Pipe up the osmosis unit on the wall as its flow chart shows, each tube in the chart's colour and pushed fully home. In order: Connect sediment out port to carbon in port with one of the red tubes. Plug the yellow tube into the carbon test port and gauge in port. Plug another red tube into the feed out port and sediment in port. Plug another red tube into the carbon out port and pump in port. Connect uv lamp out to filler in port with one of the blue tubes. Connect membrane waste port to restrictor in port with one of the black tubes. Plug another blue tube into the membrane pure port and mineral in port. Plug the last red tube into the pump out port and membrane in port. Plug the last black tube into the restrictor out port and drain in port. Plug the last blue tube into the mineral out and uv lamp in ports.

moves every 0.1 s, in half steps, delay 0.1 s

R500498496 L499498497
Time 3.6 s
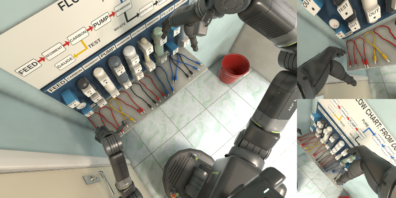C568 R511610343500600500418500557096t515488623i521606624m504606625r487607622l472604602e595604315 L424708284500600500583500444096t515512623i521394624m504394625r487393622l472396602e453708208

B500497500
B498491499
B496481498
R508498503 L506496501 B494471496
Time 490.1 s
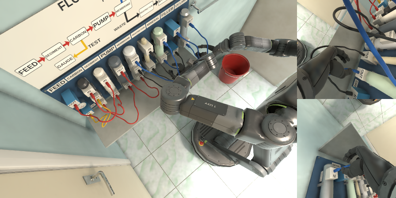C568 R557709404419523554496590456024t515527624i524566625m506567625r490540566l479539559e665702394 L513702370442542570534435568024t515473624i524434625m506433625r490460566l479461560e503644302

R585496414480500471500 L560432382466504448500
R575502415476500464500 L560434389458504436500
R567506419470500458500e474492512 L558452407455500436500
R560512427469500455500e468480525 L558478430457494447500e496472476
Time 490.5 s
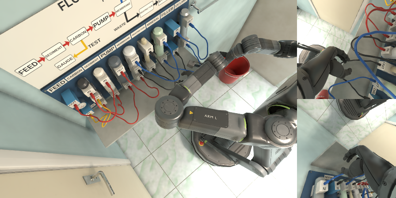C568 R572710387426547549514581443024t515527624i524566625m506567625r490540566l479539559e666702393 L525692349465575556514444582024t515473624i524434625m506433625r490460566l479461560e499635286

R549516444473500457500e468472532 L552518459466486472500e507482523
R542520455477500462500e475472529 L545548481474480493500e513500555
R537520467482500472500e491474525 L536570487485484512500e517516567
R538518469488500481500e507476523 L527574479493492522500e518512561
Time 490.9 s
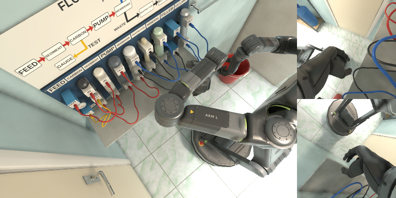C568 R581715378440570540532566432024t515527624i524566625m506567625r490540566l479539559e662697399 L533699342468586539500459591024t515473624i524434625m506433625r490460566l479461560e500635294

R539510468e520478522 L518560460499504521500e510506532
R540504466e523480519 L512540444499514513500
R537500467e522488514 L507520436497520505500
R530500474 L504510444496520500500
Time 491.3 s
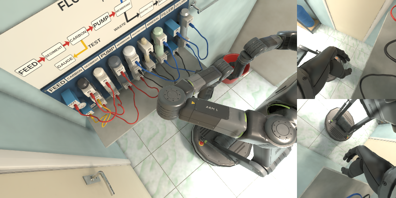C568 R588717372443573538534563431024t515527624i524566625m506567625r490540566l479539559e666693402 L535708333462583540510461591024t515473624i524434625m506433625r490460566l479461560e501636296

R521500482 L503504462497514498500
L501500479
R504498498 L501500494498502499500
hold
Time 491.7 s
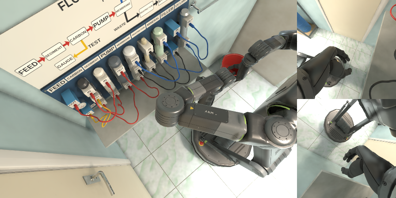C568 R591717369443573538534563430024t515527624i524566625m506567625r490540566l479539559e667694402 L536709328465584541516462591024t515473624i524434625m506433625r490460566l479461560e500636292

hold
hold
L501498498
hold
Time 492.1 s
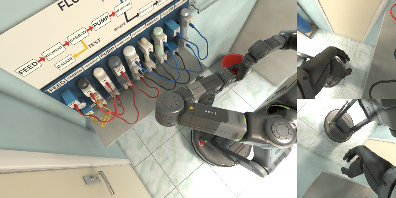C568 R591717369443573538534563430024t515527624i524566625m506567625r490540566l479539559e667694402 L536709328465584541516462591024t515473624i524434625m506433625r490460566l479461560e500637292

hold
hold
hold
hold
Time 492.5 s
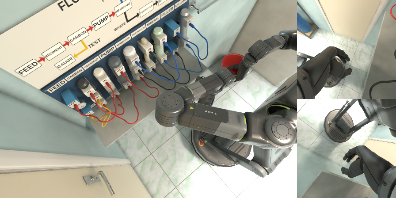C568 R591717369443573538534563430024t515527624i524566625m506567625r490540566l479539559e667694402 L536709328465584541516462591024t515473624i524434625m506433625r490460566l479461560e500637292

hold
hold
hold
hold
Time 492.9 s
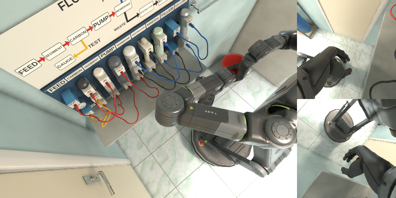C568 R591717369443573538534563430024t515527624i524566625m506567625r490540566l479539559e667694402 L536709328465584541516462591024t515473624i524434625m506433625r490460566l479461560e500637292

done
